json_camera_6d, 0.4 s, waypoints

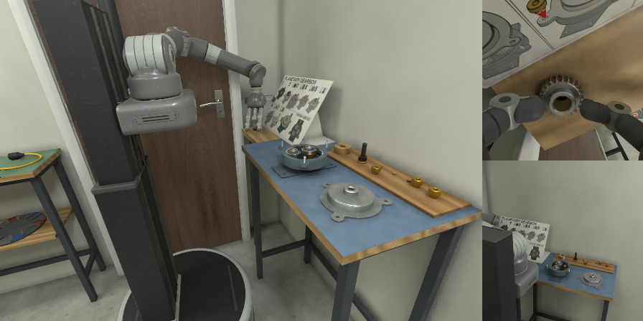R 90 -193 1277, 6 92 38, -25 38 -89, 34, tips 0 -30 158, 30 124 157, 0 28 160, -30 125 157. Camera 372, -7 -91 -41
{"arm": {"position": [0.090, -0.193, 1.277], "rotation": [0.967, 0.041, -0.250, -0.247, 0.378, -0.892], "gripper": 0.034, "thumb": [0.000, -0.030, 0.158], "index": [0.030, 0.124, 0.157], "middle": [0.000, 0.028, 0.160], "ring": [-0.030, 0.125, 0.157]}}

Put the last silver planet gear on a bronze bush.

{"arm": {"position": [0.090, -0.186, 1.279], "rotation": [0.967, 0.041, -0.251, -0.247, 0.379, -0.892], "gripper": 0.024, "thumb": [0.000, -0.025, 0.158], "index": [0.030, 0.125, 0.157], "middle": [0.000, 0.022, 0.160], "ring": [-0.030, 0.125, 0.157]}}
